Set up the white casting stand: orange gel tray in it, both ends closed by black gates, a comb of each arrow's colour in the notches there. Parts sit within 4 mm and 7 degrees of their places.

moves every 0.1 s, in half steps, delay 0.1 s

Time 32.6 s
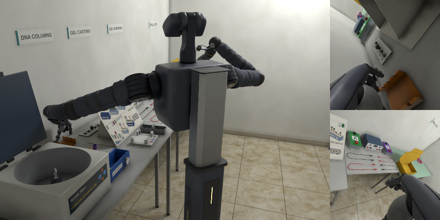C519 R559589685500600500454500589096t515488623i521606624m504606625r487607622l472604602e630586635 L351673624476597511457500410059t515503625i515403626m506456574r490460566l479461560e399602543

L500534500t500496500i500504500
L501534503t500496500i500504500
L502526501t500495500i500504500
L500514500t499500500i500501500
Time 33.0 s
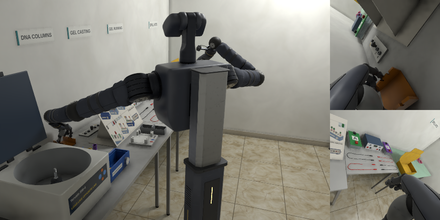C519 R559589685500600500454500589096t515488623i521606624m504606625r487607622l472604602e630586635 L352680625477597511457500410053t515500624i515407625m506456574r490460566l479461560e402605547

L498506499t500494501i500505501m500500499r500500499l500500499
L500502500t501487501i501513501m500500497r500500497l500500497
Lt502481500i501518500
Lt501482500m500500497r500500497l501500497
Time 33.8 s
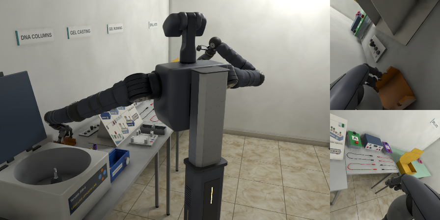C519 R559589685500600500454500589096t515488623i521606624m504606625r487607622l472604602e630586635 L352680624476597511457500410051t515498625i516409626m506456568r490460560l479460554e401606546

L522456480e470468428
L537442468i500517500m500500497r500499498l500499498
L548434460
L565428453
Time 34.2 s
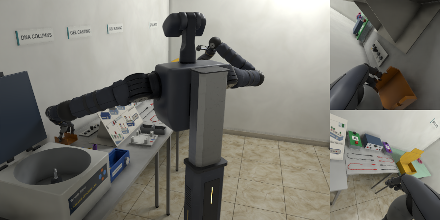C519 R559589685500600500454500589096t515488623i521606624m504606625r487607622l472604602e630586635 L359668618476596511457499410051t515498625i515409625m506456565r490459558l479459552e395597528

L580424448501502498500m500499498r499499499l500499499
L592422445501506498500
L600424446501514498500
L607444451498526499500r500499499
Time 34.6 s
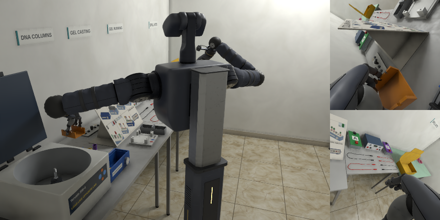C519 R559589685500600500454500589096t515488623i521606624m504606625r487607622l472604602e630586635 L377652607477596513453500412051t515498625i515409625m506455563r490458557l478458551e394585507

L610468458498536499500
L613486470498542499500
L615496481497544501500
L616500495497544501500
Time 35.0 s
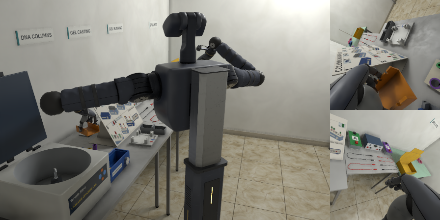C519 R559589685500600500454500589096t515488623i521606624m504606625r487607622l472604602e630586635 L402648599480596517430498429051t515498625i515409625m506455563r490458556l478458551e395580500

L616502507497546501500
L613506521497546501500e489526554
L611512533497544501500
L605522546499544502500
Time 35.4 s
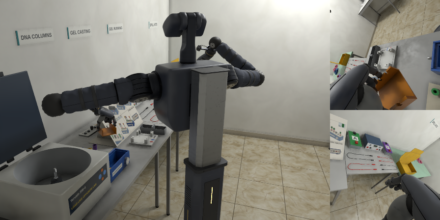C519 R559589685500600500454500589096t515488623i521606624m504606625r487607622l472604602e630586635 L427649603485596522410496456051t515498625i515409625m506455563r490458556l478458551e393586510

L601532557500544500500
L596536566499542502500
L589538572499542502500
L584536579499544502500e533544628
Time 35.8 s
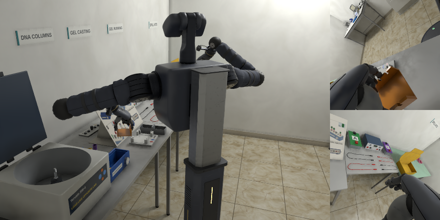C519 R559589685500600500454500589096t515488623i521606624m504606625r487607622l472604602e630586635 L448657617491596525401494487051t515498625i515409625m506455563r490458556l478458551e396599534

L579536583501544503500e545536631
L571536582501540503500e553532619
L561534575501536503500t499482500r500499500e557526603
L543524553502526501500e544514573
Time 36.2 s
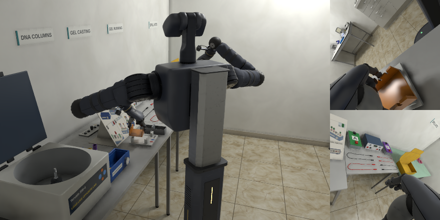C519 R559589685500600500454500589096t515488623i521606624m504606625r487607622l472604602e630586635 L464665635497596527402492518051t515498625i515409625m506455563r490458556l478458551e407606560

L523516530500514500500e528508540
L507508511
L501502503
L498498499502500501500
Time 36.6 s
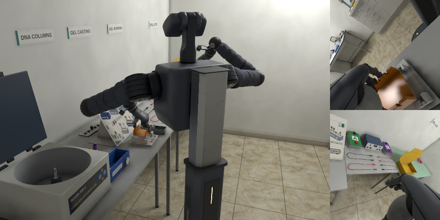C519 R559589685500600500454500589096t515488623i521606624m504606625r487607622l472604602e630586635 L467667639499596527403492524051t514498625i515409625m506455563r490457556l478458551e411607566

L500498500
hold
L500502500
L499504502500498500500
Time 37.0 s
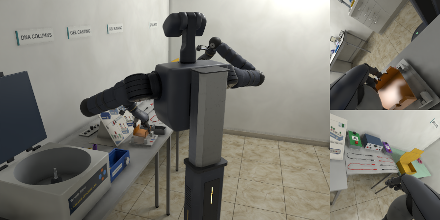C519 R559589685500600500454500589096t515488623i521606624m504606625r487607622l472604602e630586635 L467667639499596527403492524051t514498625i515409625m506455563r490457556l478458551e411607566

L499508502
L500510500
L503508499t501482500
L505504498
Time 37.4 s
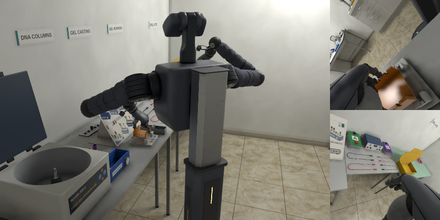C519 R559589685500600500454500589096t515488623i521606624m504606625r487607622l472604602e630586635 L467669639498596527403492524051t514498625i515409625m506455563r490457556l478458551e412608566

L505506498
L503510499
L499516502495500496500
L497520503489500490500
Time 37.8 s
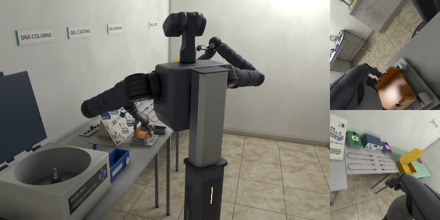C519 R559589685500600500454500589096t515488623i521606624m504606625r487607622l472604602e630586635 L467672639499597526403493524051t514498625i515409625m506455563r490457556l478458551e413609566

L497520503489500490500
L497520501491500495500
L499512504
L499506504
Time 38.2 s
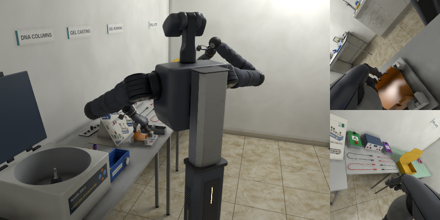C519 R559589685500600500454500589096t515488623i521606624m504606625r487607622l472604602e630586635 L467676640504598520403500524051t514498625i515409625m506455563r490457556l478458551e415611568

L501502503
L500504500502500501500
L500504500
hold
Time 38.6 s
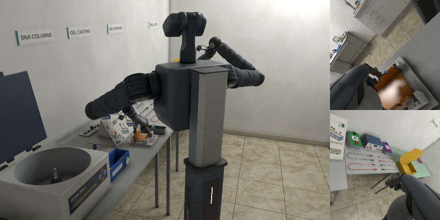C519 R559589685500600500454500589096t515488623i521606624m504606625r487607622l472604602e630586635 L467677640504598520403499524051t515498625i515409625m506455563r490457556l478458551e416612568

L500500500
hold
Lt502485500i501515500
Lt500494501i500506501
L500498500t500501500i500499500
Lt500502500i500498500
Lt500503500i500497500
Lt500504500i500496500
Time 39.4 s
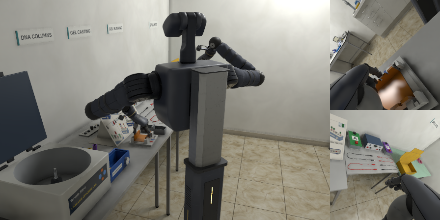C519 R559589685500600500454500589096t515488623i521606624m504606625r487607622l472604602e630586635 L467676640504598520403499524057t515502625i515405625m506455563r490457556l478458551e416612568

Lt500506500i500493500m500501504r500502503l500500502
L500490500m500501506r500503504l500501503
L500478500m500500506r500502506l501503504
L500464500m500500506r500501505l501502505
L498452499m500500505r500500504l500500503
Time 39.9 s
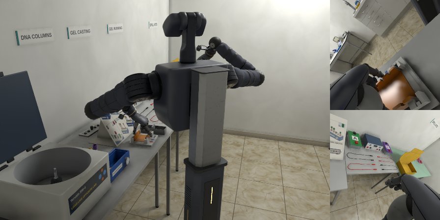C519 R559589685500600500454500589096t515488623i521606624m504606625r487607622l472604602e630586635 L467673640504598520403499524065t515507624i515399625m506456569r490460562l479461555e415610568

L498454499m500500504l500500503
L500466500m500500502r500500502e489480502
L501480498r500500502
L500492500l501500501
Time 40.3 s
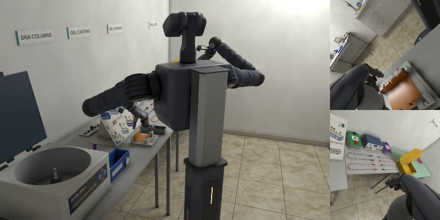C519 R559589685500600500454500589096t515488623i521606624m504606625r487607622l472604602e630586635 L467665640504598521403499524065t515507625i515399625m506456574r490460565l478461559e412606568

hold
Ll500500501
Lt500498500i500501500
L494488494501494498500t500490500i500510500
L486472486498484499500t500489500i500510500
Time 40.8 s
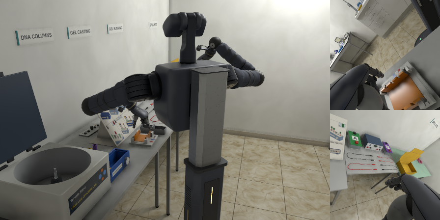C519 R559589685500600500454500589096t515488623i521606624m504606625r487607622l472604602e630586635 L467664640504598520403499523062t515505625i515401626m506456574r490460566l478461560e411606567

L468446470498468499500t500490499i500508499
L452424455498450499500t500490499i500508499
L439426444496440499500t500489500i500511500
L435444443495436496500t500488500i500512500
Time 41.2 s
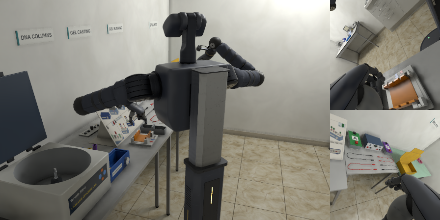C519 R559589685500600500454500589096t515488623i521606624m504606625r487607622l472604602e630586635 L458651633499598520400500495040t515491624i515415625m506456574r490460566l478461560e400599551

L433470444495434496500t500489500i500512500e460462392
L432490446495432496500t500491500i500512500
L431498450498432495500t500492500i500505500
L429500449498434495500t500493500i500506500
